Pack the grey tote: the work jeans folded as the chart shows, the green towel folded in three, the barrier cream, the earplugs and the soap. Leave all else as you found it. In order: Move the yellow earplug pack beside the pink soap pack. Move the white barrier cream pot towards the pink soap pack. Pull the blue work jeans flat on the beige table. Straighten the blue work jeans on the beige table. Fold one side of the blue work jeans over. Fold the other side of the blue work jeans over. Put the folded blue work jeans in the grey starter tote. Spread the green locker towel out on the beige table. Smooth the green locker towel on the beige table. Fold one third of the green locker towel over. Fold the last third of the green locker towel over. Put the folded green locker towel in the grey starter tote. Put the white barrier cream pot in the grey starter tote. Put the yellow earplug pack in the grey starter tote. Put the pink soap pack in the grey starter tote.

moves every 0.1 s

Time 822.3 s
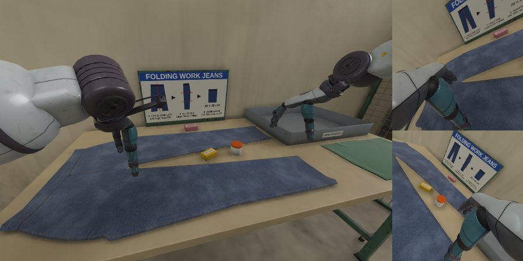C525 R592565384501600500445501583119t521486652i530630654m506630655e641464265 L449569344499600499555500416119t522514652i530370654m506370654e373531252 E467525

hold
E490502
E465506
E431511
E400516
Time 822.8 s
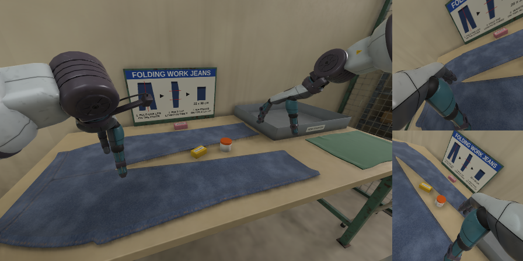C526 R581565390501600500439501579119t521486652i530630654m506630655e638464275 L441569340499600499561500420119t522514652i530370654m506370654e371531243 E463526

E383519
E385519
E407516
E442510
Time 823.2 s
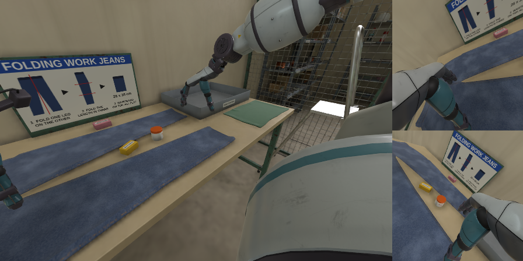C531 R492563408501600500408501540119t521486652i530630654m506630655e597462335 L393567297500600499592500460119t522514652i530370654m506370654e380529178 E434531

hold
hold
hold
hold
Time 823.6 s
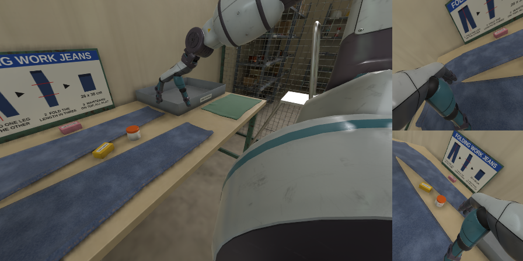C532 R474562407501600500405501530119t521486652i530630654m506630655e586462344 L387567286500600499595500469119t522514652i530370654m506370654e385528166 E428532

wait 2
E503501
E520508
E549522
E584537
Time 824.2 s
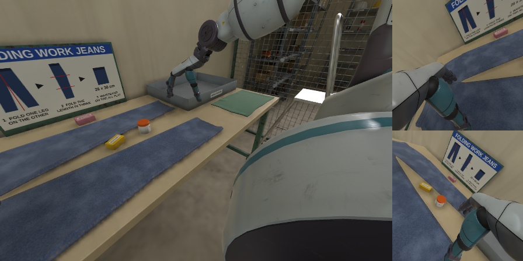C534 R493561409501600500408501540119t521486652i530630654m506630655e598461335 L394566297500600499591500459119t522514652i530370654m506370654e380527179 E434534

E614551
E633559
E635560
E622554
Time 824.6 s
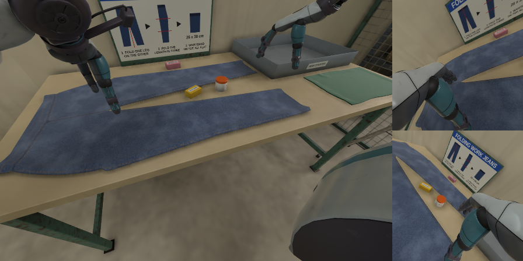C546 R575557395501600500436501577119t521486652i530630654m506630655e636456282 L436561339500600499564500423119t522514652i530370654m506370654e371523240 E461546

E593542
E557525
hold
hold
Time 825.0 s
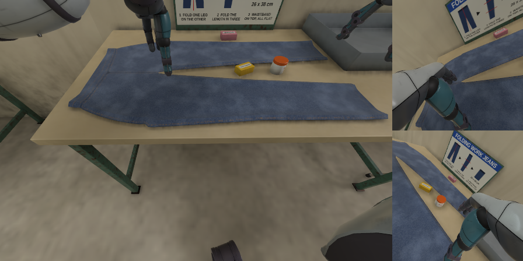C554 R624554364500600500464501593119t521486652i530630654m506630655e645453238 L475558356499600499536500407119t522514652i530370654m506370654e381520282 E480554

hold
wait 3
B500500498
B503497489
B507493473
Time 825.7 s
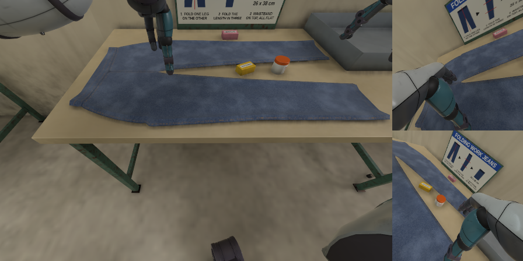C554 R624554364501600499464501593119t521486652i530630654m506630655e646453237 L476558356499600499535500406119t522514652i530370654m506370654e382520284 E480554

B511488456
B514484442
B516481433
B517481430
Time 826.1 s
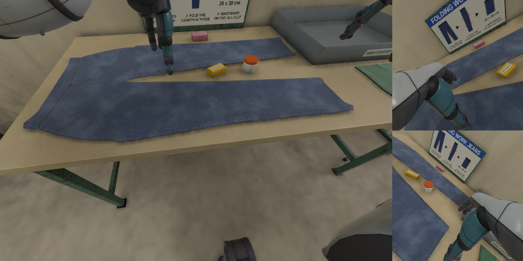C555 R624554364501600499464501593119t521486652i530630654m506630655e646453237 L476558356500600499535500406119t522514652i530370654m506370654e381520283 E480554

B516483434
B514485444
B510489458
B506494476
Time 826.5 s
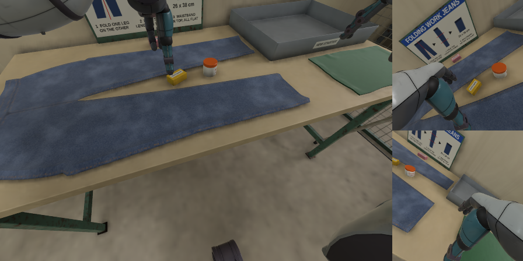C555 R624554364500600500464500593119t521486652i530630654m506630655e645454237 L475558356499600499535500406119t522514652i530370654m506370654e381520283 E480554

hold
hold
hold
hold
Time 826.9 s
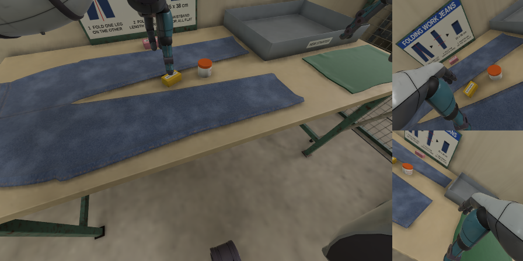C554 R624554364500600500464501593119t521486652i530630654m506630655e646453237 L476558356499600499535500407119t522514652i530370654m506370654e382520283 E480554

hold
hold
hold
hold
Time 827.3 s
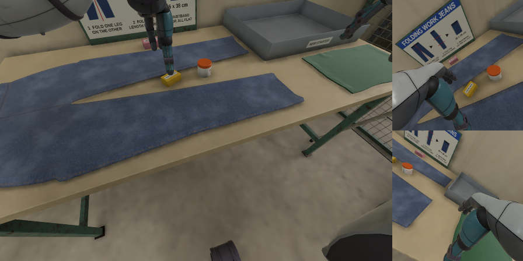C555 R624554364500600499464501593119t521486652i530630654m506630655e645453237 L476558356499600499535500406119t522514652i530370654m506370654e381520283 E480554

hold
hold
hold
R500496500e494490502 L500496500e502509502
R500489499e487476504 L500489499e504518504
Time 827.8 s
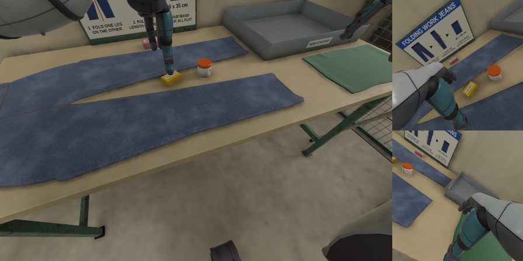C554 R624554364500600499464501593119t521486652i530630654m506630655e644452238 L475558356499600499535500406119t522514652i530370654m506370654e381522283 E480554

R500481499e483465506 L500481499e507518504
R500475499501500500500e483462506 L500475500501500500500e509513503
R500471500e483462505 L500471500e511508503
R501474500e487467504 L500475500e510503502
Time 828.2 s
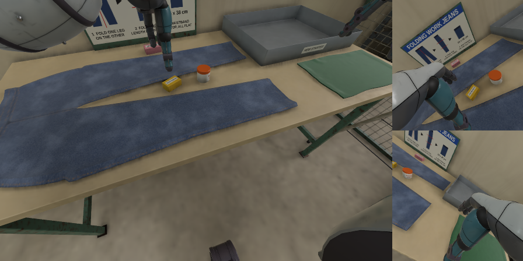C554 R624552366501600500464500593119t521486652i530630654m506630655e637446242 L475557358500600500535500406119t522514652i530370654m506370654e384536287 E480554

R500478500e491472504 L500479500e509498501
R500480501e493474504 L500480501e508496500
R500480501e493473504 L500480500e508496500
R500479500e492472505 L500479500e509496500
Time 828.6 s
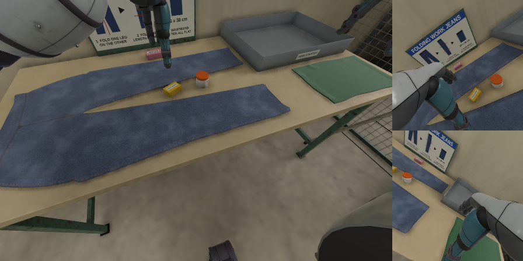C555 R623552368501600500464500593119t521486652i530630654m506630655e632442245 L474556360500600500535500406119t522514652i530370654m506370654e386543289 E480554

R500478500e491472504 L500479500e509496501
R500478500e491473504 L500479500e510496501
R499479500e490473505 L500480500e511498501
R500480500e490473506 L500481501e512501501
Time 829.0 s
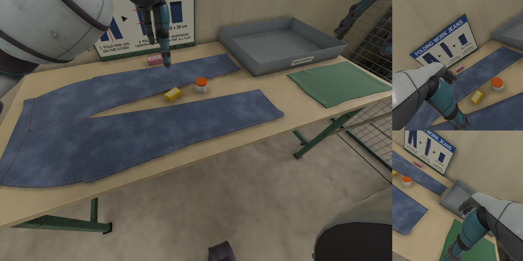C554 R622553370501600500464500593119t521486652i530630654m506630655e627441249 L473557362500600500535500406119t522514652i530370654m506370654e389552291 E480554

R500485500e494476507 L500486501e513505500
R500492501499500500500e498485506 L500493501e513511501
Re500494504 Le509512501
R500501500 L500502500499500501500
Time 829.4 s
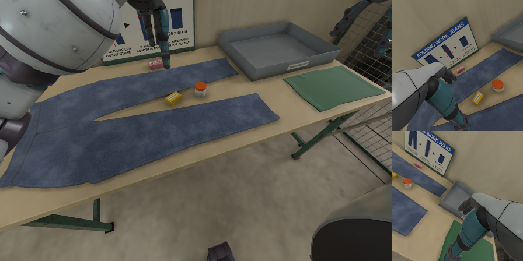C554 R621555372501600499464501593119t521486652i530630654m506630655e625441253 L472559364500600500535500406119t522514652i530370654m506370654e393562293 E480554

hold
hold
hold
E508498
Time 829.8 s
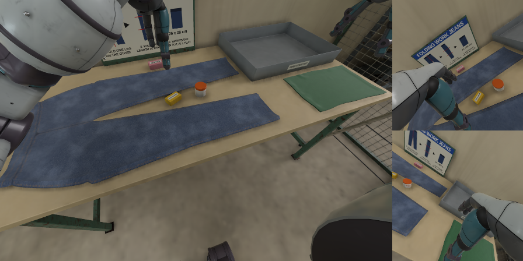C554 R621555372501600499464501593119t521486652i530630654m506630655e625441253 L472560364499600499535500406119t522514652i530370654m506370654e394562293 E480554

E531491
E559484
E577478
E572480
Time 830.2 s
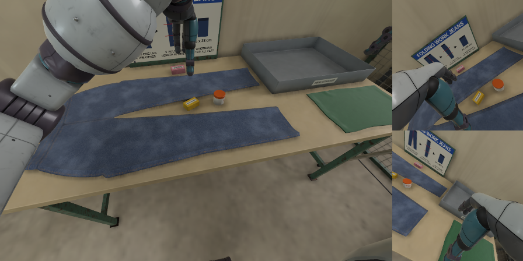C552 R645556347500600499482501598119t521486652i530630654m506630655e627442229 L497561366499600499518500402119t522514652i530370654m506370654e407563311 E490551

E548486
hold
hold
hold
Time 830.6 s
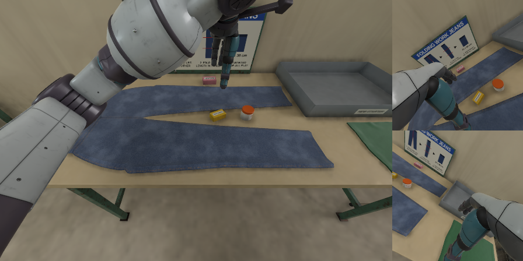C549 R662557321500600499498501600119t521486652i530630654m506630655e625443208 L520562365499600500501500400119t522514652i530370654m506370654e421564325 E500549

hold
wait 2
L501504503500498500500t500499500e498499500
L502508506500497499500t500494501i500504501m500502500e497495500
L504513509500495499500t500499500i500501500m500501500e495491501
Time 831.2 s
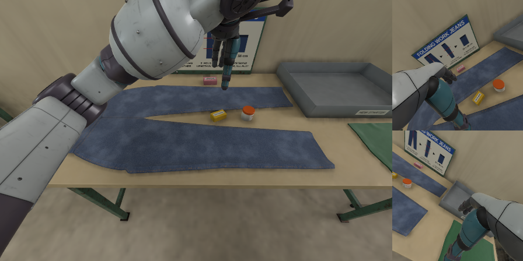C549 R663557321500600499498501600119t521486652i530630654m506630655e625443208 L520563366499600500503500400119t522511652i530371654m506370654e421563325 E500549

L504517510500494500500t500498501i500503501m500505500e496486502
L505521511500493500500t500497500i500505500m500505500e497486502
L505522512500493500500t500494501i500507501m500505500e496488501
L505523512500493499500t500494500i500504500m500505500e498488501
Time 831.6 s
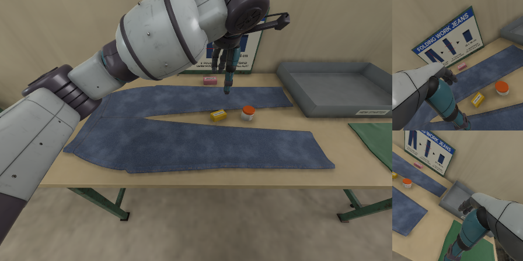C549 R663557321500600499498501600119t521486652i530630654m506630655e625442208 L522570370499600500511500401112t522508653i530377655m506375654e420557326 E500549

L504522512500493499500t500495500i500504500m500505500e500486502
L504522511501493499500t500495500m500505500e500487502
L504523510501492500500t500495500i500504500m500505500e502488502
L504523509500492500500t499495500i500503500m500505500e504487502
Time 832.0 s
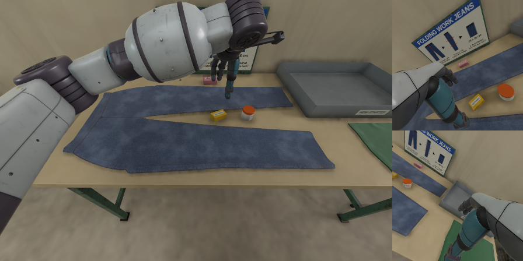C549 R663557321500600499498501600119t521486652i530630654m506630655e625443208 L524581375499600500523500403098t522501653i530383655m506382654e420552327 E500549

L504523509500493499500t499495500i500505500m500505500e504489502
L503523509500493499500t500495500i500503500m500505500e507497502
L503524507500492500500t500495500i500504500m500506500
L503524506500492500500t500495500i500506500m500505500
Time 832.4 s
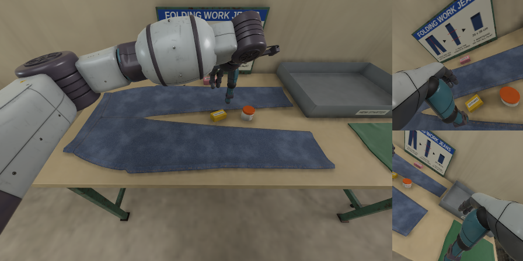C549 R663557321500600499498501600119t521486652i530630654m506630655e625443208 L525590379500600499534499406086t521494653i530387655m506388654e423551328 E500549

L503524506501493500500t500495500i500509500m500506500
L502524505501493500500t500496500i500510500m500505500
L502524504500493500500t500496500i500503500m500505500e509511500
L501524503500493500500t500496500i500504500m500505500e506512499
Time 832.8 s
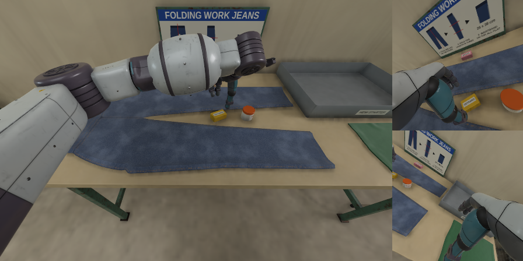C549 R663557321500600499498501600119t521486652i530630654m506630655e625443208 L526601381500600500544500410073t521489653i530397655m506395654e427557328 E500549

L501524503501495500500t500496500i500504500m500505500e505512499
L501525502t500496500m500505500e503513498
L501525502t500499500i500501500m499500500e501512498
L501524502500500499500t500492500i500505500m500503500e501512498
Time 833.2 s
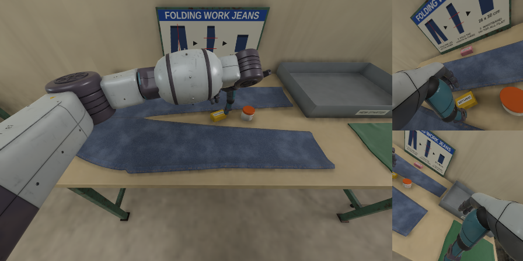C549 R663557321500600499498501600119t521486652i530630654m506630655e625443208 L527611382500600500548500412064t521485653i529401655m506400654e429562327 E500549

L501525501t500499500i500501500m500501500e502512498
L501523501500500500500m500501500
L501520501t500501500m500501500
L500515500
